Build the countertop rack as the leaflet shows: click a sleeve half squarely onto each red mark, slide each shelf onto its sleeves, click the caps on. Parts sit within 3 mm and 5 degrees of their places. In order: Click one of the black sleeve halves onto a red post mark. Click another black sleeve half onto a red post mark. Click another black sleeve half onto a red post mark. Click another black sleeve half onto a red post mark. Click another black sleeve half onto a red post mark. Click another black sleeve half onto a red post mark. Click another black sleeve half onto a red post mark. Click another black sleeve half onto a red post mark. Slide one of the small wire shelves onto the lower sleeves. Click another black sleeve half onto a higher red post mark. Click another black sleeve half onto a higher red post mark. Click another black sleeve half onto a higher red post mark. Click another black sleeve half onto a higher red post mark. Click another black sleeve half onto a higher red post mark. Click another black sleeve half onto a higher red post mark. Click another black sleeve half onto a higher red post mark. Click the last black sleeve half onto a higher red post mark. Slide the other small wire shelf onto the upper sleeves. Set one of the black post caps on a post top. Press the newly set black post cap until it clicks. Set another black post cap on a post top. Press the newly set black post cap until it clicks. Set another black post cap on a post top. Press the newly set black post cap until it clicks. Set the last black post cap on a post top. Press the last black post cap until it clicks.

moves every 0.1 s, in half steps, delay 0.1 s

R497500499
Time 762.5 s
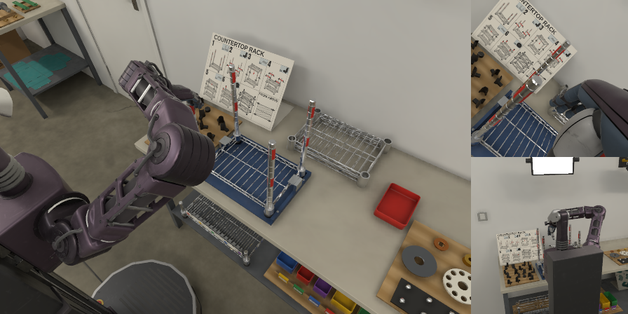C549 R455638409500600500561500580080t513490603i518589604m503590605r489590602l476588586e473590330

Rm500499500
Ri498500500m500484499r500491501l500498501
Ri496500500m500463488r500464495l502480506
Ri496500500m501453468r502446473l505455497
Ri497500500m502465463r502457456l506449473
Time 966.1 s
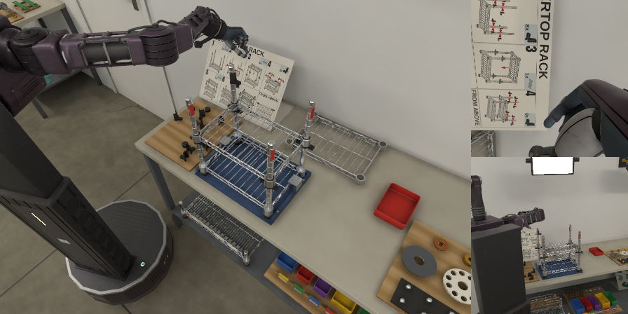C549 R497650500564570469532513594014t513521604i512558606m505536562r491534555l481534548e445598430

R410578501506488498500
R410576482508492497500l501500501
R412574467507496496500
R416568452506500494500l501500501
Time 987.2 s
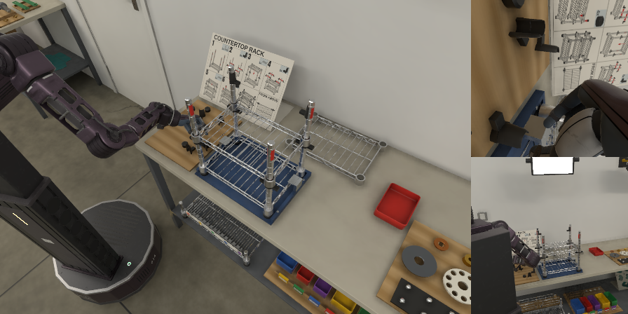C549 R455714461558565452564500577013t513521605i513558606m506537562r492534555l482533550e394658406

hold
hold
R500526500500502500500
R500552500
R498562501
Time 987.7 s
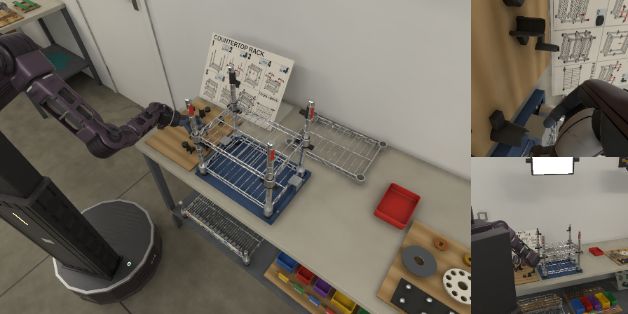C549 R455715461558565451564500576013t513521605i513558606m506537562r492534555l482533550e394658406

R499554503
R498540501
R498526501
R498512501
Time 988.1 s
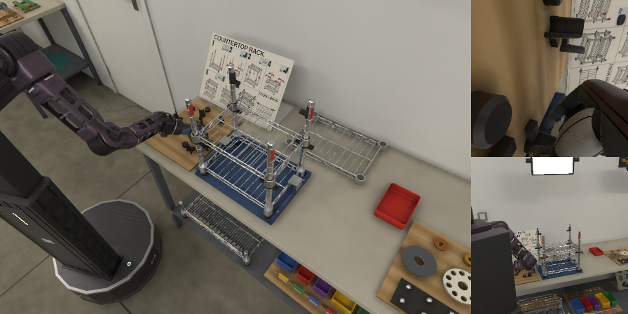C549 R455726461557565451565500576013t513521605i513558606m506537562r492534555l482533550e390662412

hold
hold
hold
Rt500506500i500494500
hold
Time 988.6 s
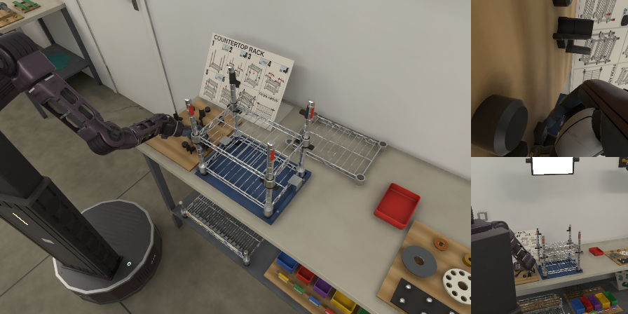C549 R455728461557566451565500576013t513521605i513558606m506537562r492534555l482533550e390663413

Rt500506500i500494500
Rt500506500i501493500
Rt500505500i501494500
Rt500503499i501496499
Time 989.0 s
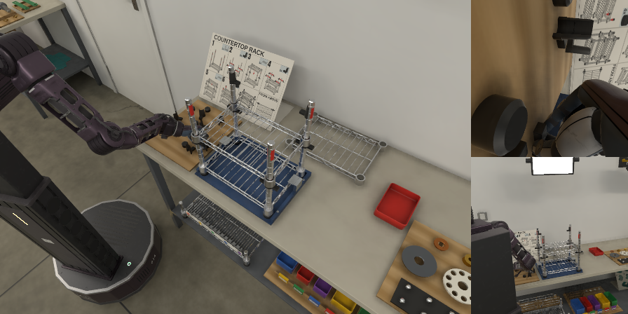C549 R455728461557566451565500576004t513527605i513551606m506537562r492534555l482533550e390663413

Rt501508497i501492497m500500498r500500498l501500499
Rt501510496i501491496m500500497l501500498
Rt501511497i502489497r500500497
Rm500500497l500500498
Rr500500498l500500498
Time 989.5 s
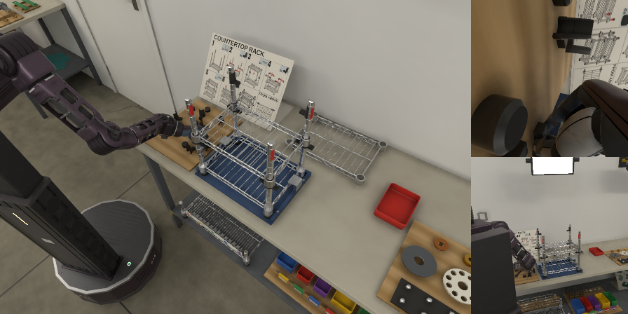C549 R455728461557566451565500576002t513528605i513550606m506537560r492534553l482533548e390663413

Rm500500497r500500498
Rr500500498l500500498
R500496500
R500470500m500500498r500500498l500501498
R500440500
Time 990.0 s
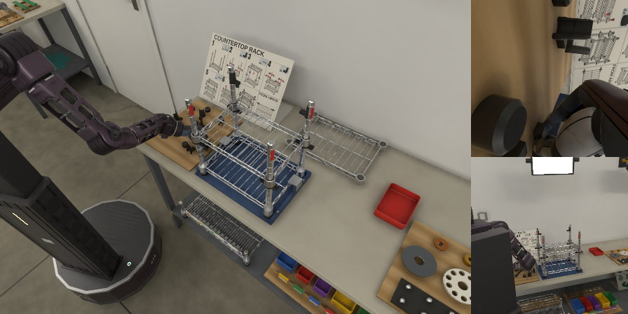C549 R455728461557566451565500576002t513528605i514550606m506537556r492534550l482533546e390663412

R499410503
R499392503502498499500t502510497m500501498r499501499l500501499e534460457
R503382508503494498500e539452458
R505384508503492498500e540452462
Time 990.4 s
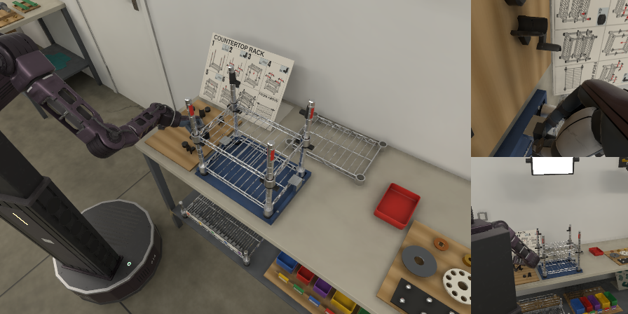C549 R455712461558566452564499577003t513528605i514550606m506537554r492534549l482534544e394658405

R510386508505492497500e537452469
R512384504504492495500r500501499e537448469
R517386496504494495500e535444470
R521388489503494498500
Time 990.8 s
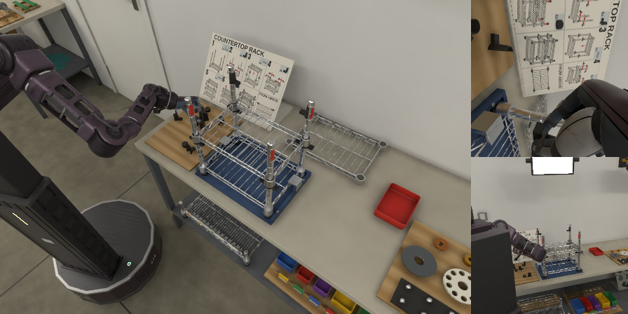C549 R457689463562566458560496580003t513528605i514550606m506538553r491535548l482535544e402647398

R529390479503496498500
R534394468503498498500
R541402457504500500500
R546410449504502500500
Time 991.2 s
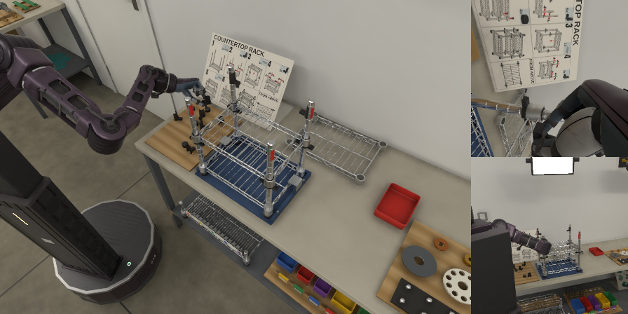C549 R463667459564567461557493582003t513528605i514550606m506538553r491535548l482535544e407636391

R551418439504504500500
R555426431503504501500
R557436423501504502500
R559442419499504503500
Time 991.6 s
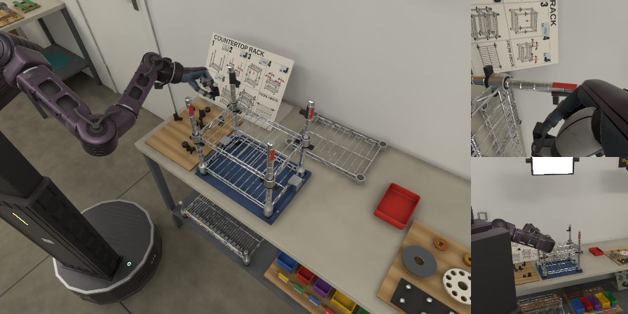C549 R473651447563568463558491581003t513528605i514550606m506538553r491535548l482535544e405631384

R559454414498504504500e490496485
R558462410497504502500e490510495
R555476405497504502500e489514498
R552484404496504500500e493510500
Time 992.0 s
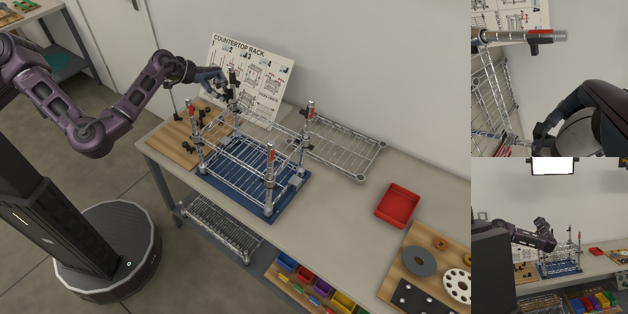C549 R485641429560570461560493580003t513528605i514550606m506538553r491535548l482535544e403629380

R549496399493504500500e493510500
R546502399492504498500e495502496
R544508398492504498500
R538510401492504498500e500494496
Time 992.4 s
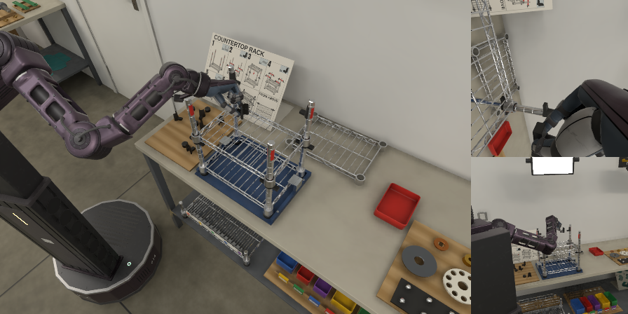C549 R496639409558569457562496578003t513528605i514550606m506538553r491535548l482535544e402631379

R531512416492502498500e503504505
R522510438493502497500e504504507
R512506466
hold
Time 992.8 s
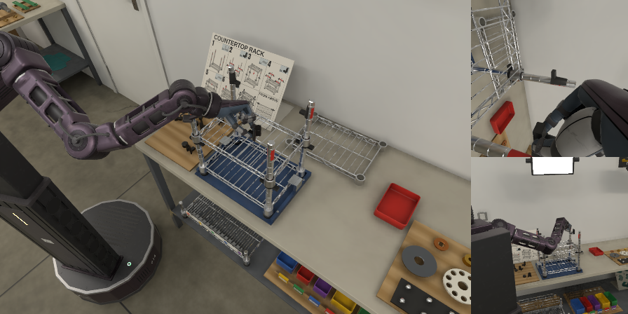C549 R503642391558566453563499577003t513528605i514550606m506538553r491535548l482535544e402630379

hold
R498498504
hold
R503514501
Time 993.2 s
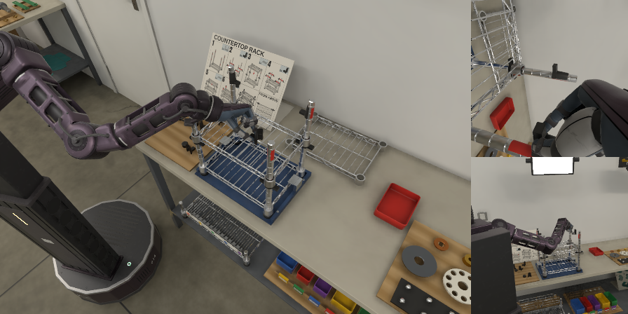C549 R504642389559566452564499577003t513528605i514550606m506538553r491535548l482535544e402630379

R509538496499498498500
R515552490
R522548486499498498500
R522532483
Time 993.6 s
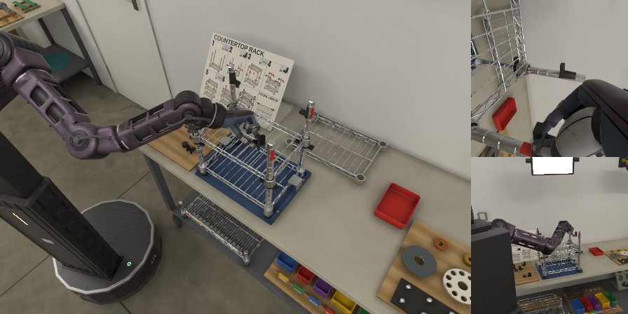C549 R506648388559565453563499578003t513528605i514550606m506538553r491535548l482535544e402631380

R517514486
R512502490497498502500
R510496493495498503500t503510497i501489496
R508496495495498503500
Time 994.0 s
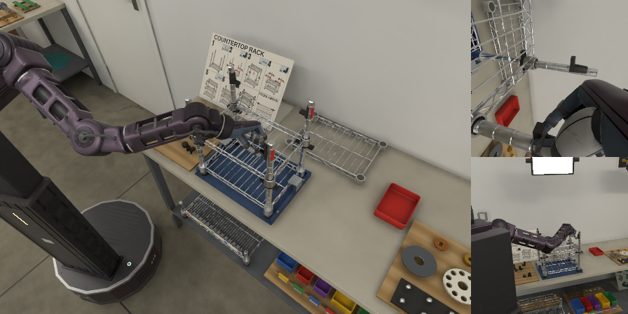C549 R510653385560565453562500578003t513528605i514550606m506538553r491535548l482535544e404630382

R507498493495500503500
R508500490495500503500
R510500489495500503500t499510497i501490497
R510500489
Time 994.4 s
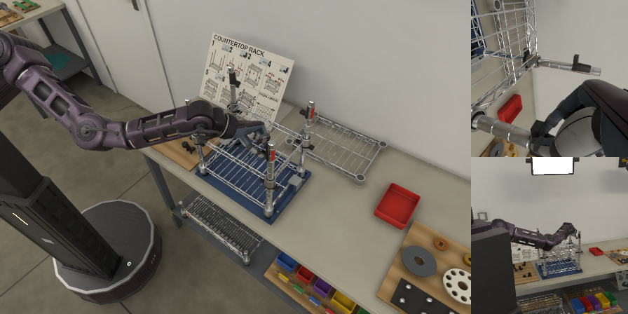C549 R511652384558565451561504579003t517528605i514549606m506538553r491535548l482535544e407627383

R513500487
R512500485t496510497
R512502485
hold
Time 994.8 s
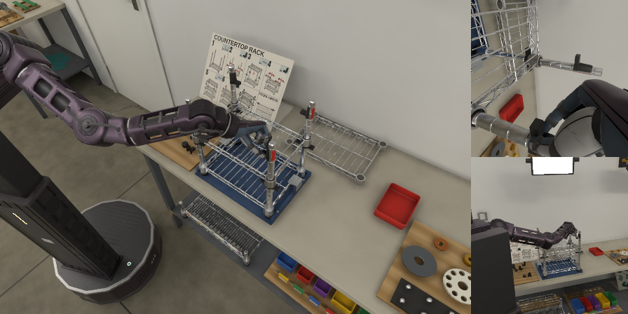C549 R512652384558565451561506579003t518528605i514550606m506538553r491535548l482535544e409625384

hold
R505502492501502497500
R498502497502502496500
R492504503507502493500t496509497i501491497m500500501
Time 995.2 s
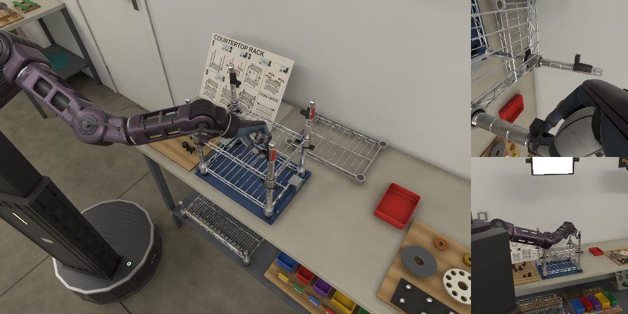C549 R512652384558565451561505579003t517528605i514550606m506538553r491535548l482535544e408626384

R488504508509504492500i501491497
R483502511r500500501
R481500515t500508498
hold
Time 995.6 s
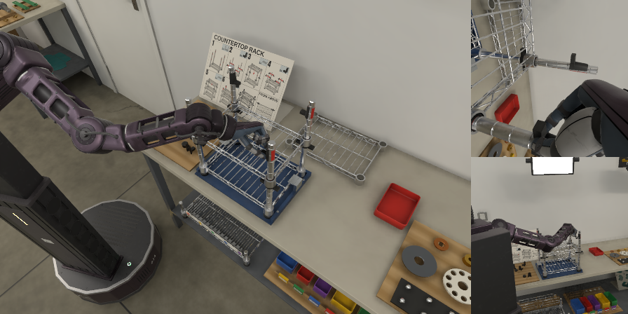C549 R511653384560565453563500578003t514529604i513551606m506538554r491535548l482535544e405629382

hold
Rt503508498m500499501l500499501
Rt504509498i501491497
hold
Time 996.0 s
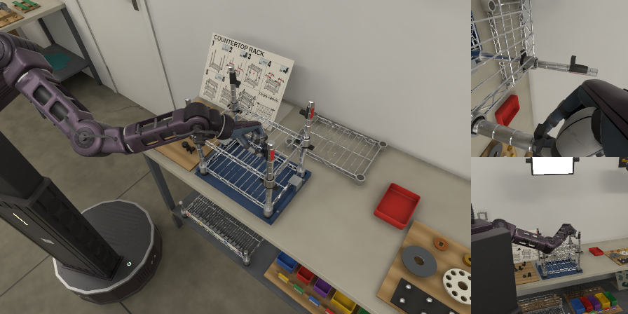C549 R510653385560565452563500578003t512528605i513551606m506538554r491535549l482535544e404631382

R485494517t502504499i501495499
R470486534502500499500t499500500i501500500m500501499l500501499
R467482552504502500500t499498500i500502500
R480482565507504500500t499497500i499505500
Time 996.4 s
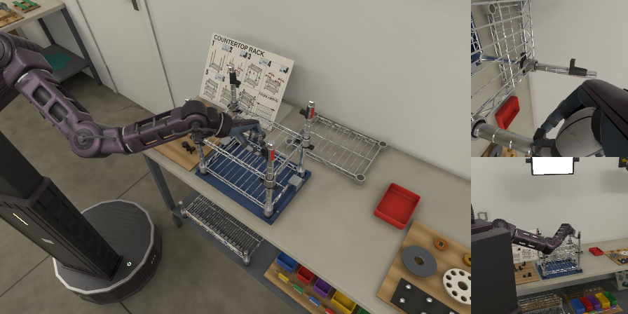C549 R508652387560565453563499578004t513527605i513550606m506537555r491535549l481534544e402632381

R507490577511506502500t500493500i499509500m500499503r500499502l501499502
R528494594517510504500t500494499i499506499m500500504r500498503l500499503
R536496608519512504500i500503499r500498503l501498504
R535494613519514504500m499501503r500499503
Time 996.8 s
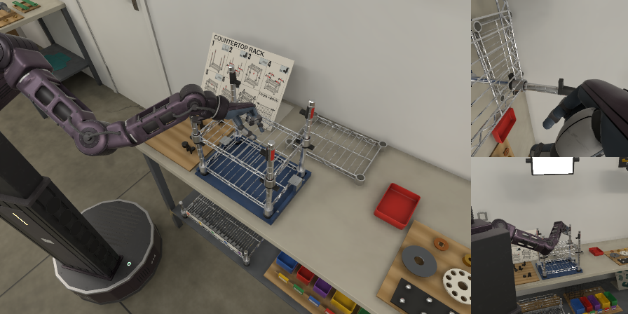C549 R507650402557569455566494575012t512522605i513557606m506537557r492534550l482534545e406634387

R531490614519514504500l501499503
R527488616519514504500t501500500r500500502
R525486615519514504500m500500502
R519484614520514506500r500500501
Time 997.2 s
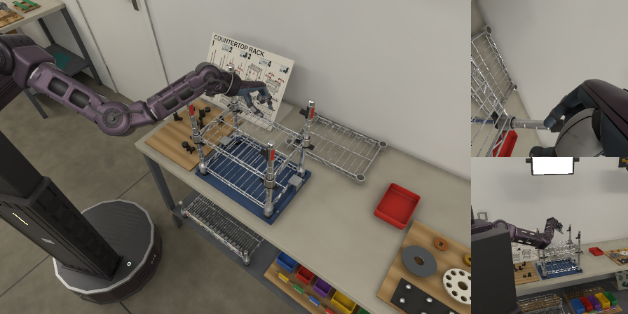C549 R514649425550576460573487567015t512520604i513558605m505538559r492533554l482532549e416631401

R510484615520514509500r500501501
R504484617518516510500m500500501
R495488613516518511500
R485494612516518511500m500499501
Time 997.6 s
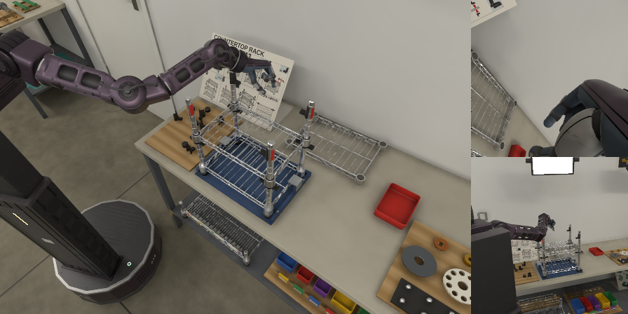C549 R517647448542584465581483556015t513520604i513558605m505538561r492534555l482533550e423623416

R475508612518520512500
R466522610519520511500
R459536603519520511500m500500501
R454552591518520510500
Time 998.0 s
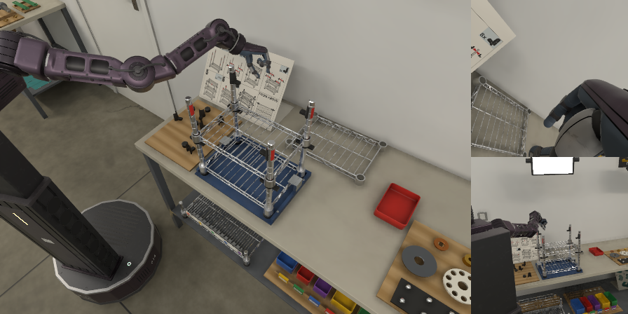C549 R513648470530591470590484542014t513520604i513558605m505537562r492534555l482533550e424621435

R450566580518520510500
R449576571518520510500
R448580560518520510500
R447586554517518508500
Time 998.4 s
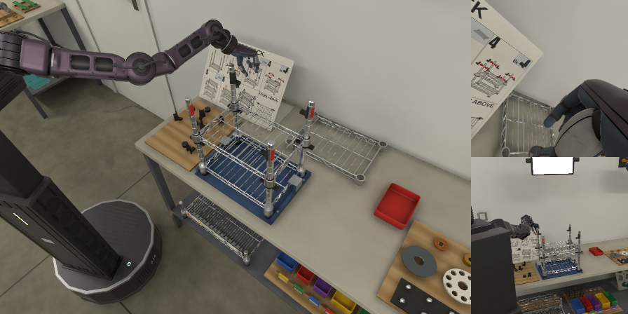C549 R504661487519596478595487527014t513520604i513558605m505537562r492534555l482533550e420626448

R444588546517518508500
R441588541516518506500
R436586534516520506500
R430586531516520506500
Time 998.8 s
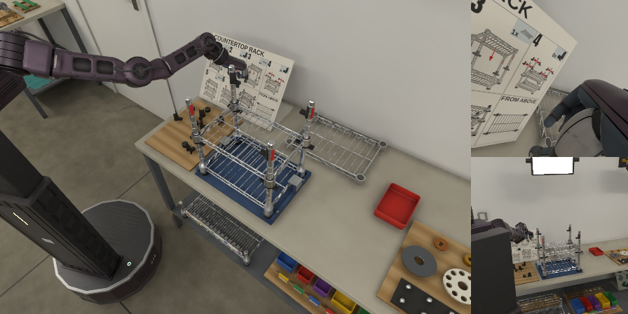C549 R493679497512598487599490513014t513520604i513558605m505537562r492534555l482533550e414634454

R425582527514520507500
R417578523513520506500
R411572517513520506500
R408564512510520505500
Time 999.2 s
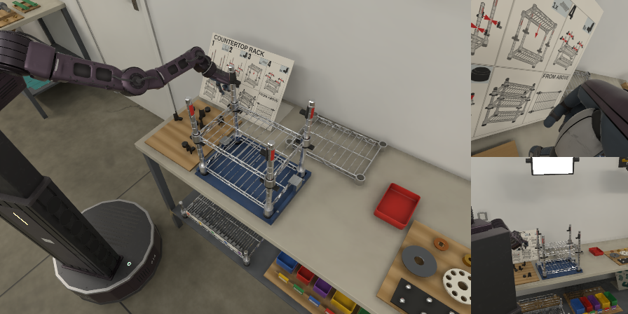C549 R478696503506600496600494498014t513520604i513558605m505537562r492534555l482533550e406644455

R403558508509522506500
R396552505508522505500
R404544503508520505500
R422532501505516504500
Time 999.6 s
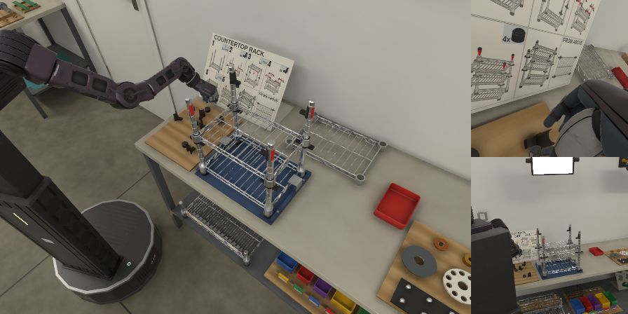C549 R459708506502600502598498483014t513520604i513558605m505537562r492534555l482533550e395656452

R448520500504512502500
R474510500
hold
hold
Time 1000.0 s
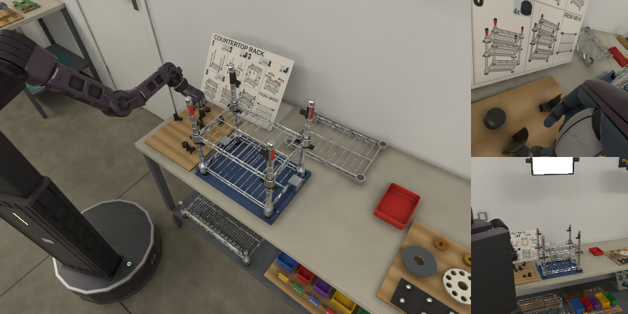C549 R447713506501600505597500474014t513520604i513558605m505537562r492534555l482533550e389661451

hold
R497524499
R497548499
R496560498
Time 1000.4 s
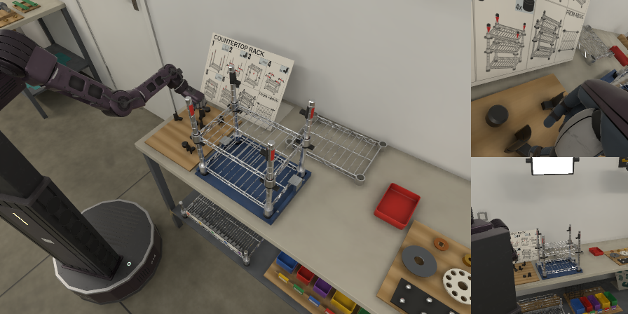C549 R447717506501600505597500474014t513520604i513558605m505537562r492534555l482533550e389661451

R499552498500500500500
R499538498
R497524499
R497510499
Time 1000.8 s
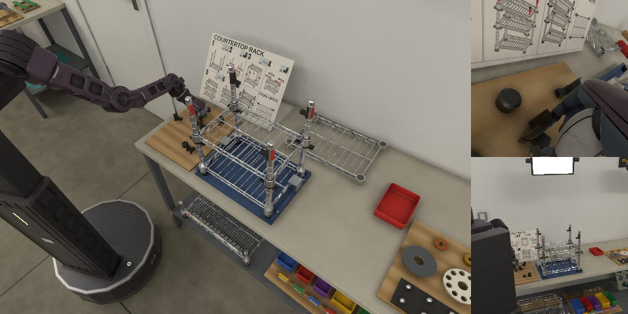C549 R447726506501600505597501474014t513520604i513558605m505537562r492534555l482533550e388659455

hold
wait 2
Rt500505500i500496500
hold
Ri500496500
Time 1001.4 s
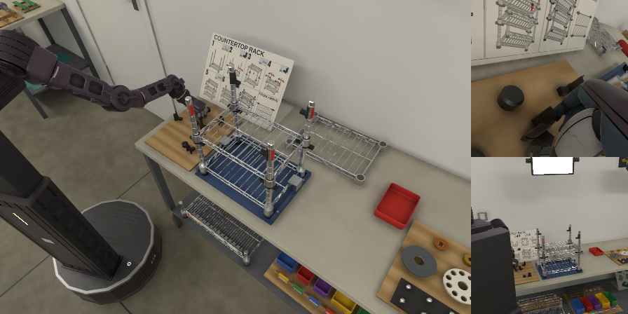C549 R447727506501600505597501474013t513521604i513558605m505537562r492534555l482533550e388659456

Rt500504500i500495500
hold
Rt499504500i500495500
Rt500504500i501495500
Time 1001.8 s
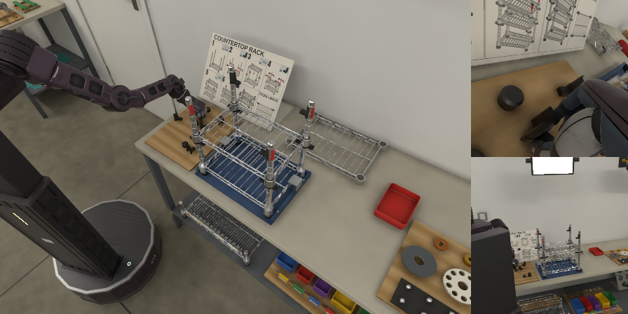C549 R447727506501600505597500474005t513527604i513552605m505537562r492534555l482533550e388659456

Rt500503499i501496499m500500499
Rt501507497i501492497m500500497r500500498l500501498
Rl501500498
Rt501510497i501491497m500500497r500500498l501500498
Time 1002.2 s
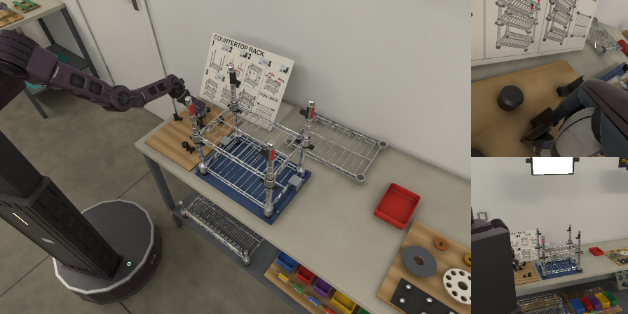C549 R447727505501600505597500474004t513527604i513550605m505537561r492534555l482533549e388659456

Rm500500497r500500498l501500498
Ri501492498r500500498l500500498
Rt501509498m500500497r500500498l500500498
hold
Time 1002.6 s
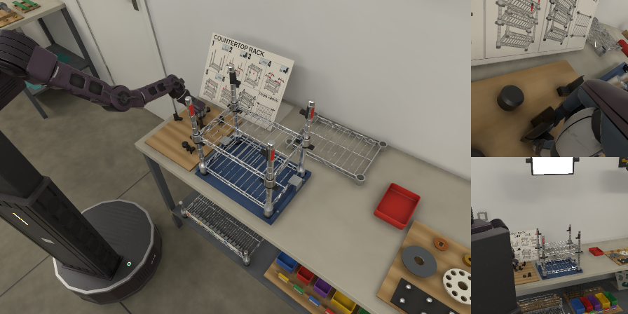C549 R447727506501600505597500474003t513528604i513550605m505537558r492534552l483533547e388659456

R497494499m500500498r500500498l500501498
R497470499m500500498r500500498
R499442498
R503422498501498497500
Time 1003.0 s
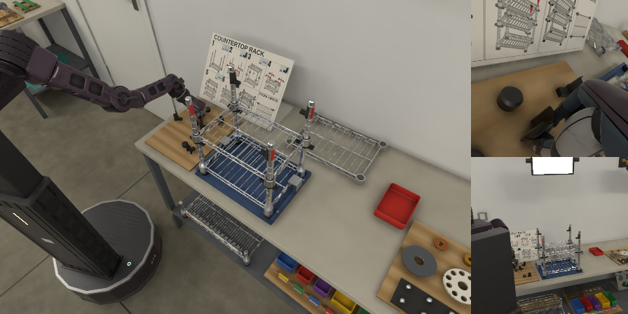C549 R447725506501600505597501474003t513528604i513550606m505537555r492534549l482534544e388660455

R507416493502496496500i502491497m500500499r500501499l500501499e517502463
R518418488503490491500e523500454
R530420483506484484500e526500445
R541416476509480477500
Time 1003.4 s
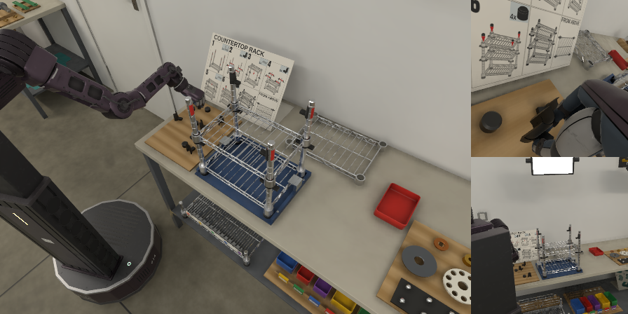C549 R449710505504600507597498477003t513528604i514550606m505537554r492534548l482535543e390661447

R545410471510476472500r499501499
R546404468510474472500
R542402466510474472500
R538400463510476472500
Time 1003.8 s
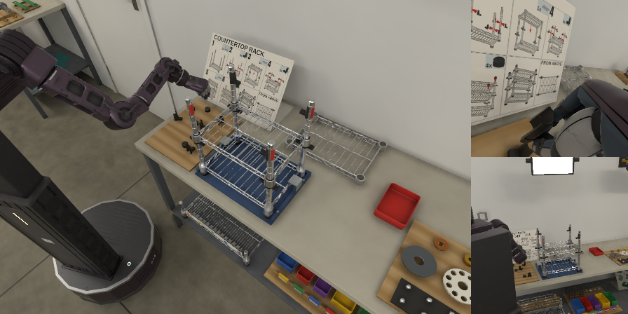C549 R460690499521596516598480494003t513528604i514550606m505537554r491535547l482535543e398659430

R534400461509476473500e533468419
R528398458507478474500e532462420
R524396456507478474500e528460422
R519396452505480475500e520460425
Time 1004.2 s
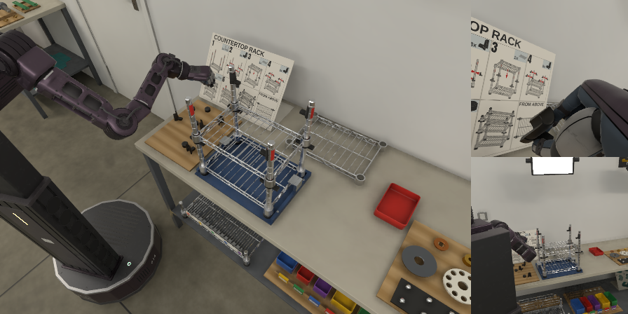C549 R467672492533591525593464507003t513528604i514550606m505537554r491535547l482535543e403654418

R517398449505482478500e517458427
R515402445503482479500e511456429
R517404441501482483500
R521410434496482483500
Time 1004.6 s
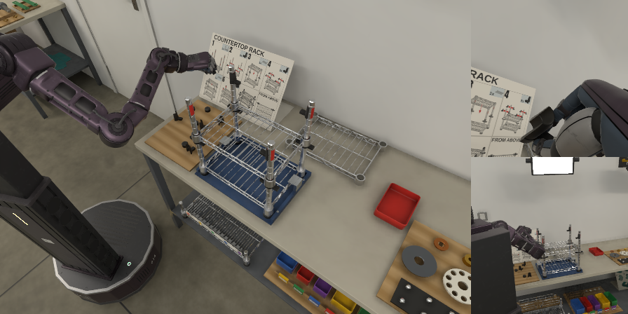C549 R471651482543584534584449517003t513528604i514550606m505537554r491535547l482535543e406646403

R527420428494482487500
R535436422491480489500
R540454419486480493500t502509498
R544476417480480499500
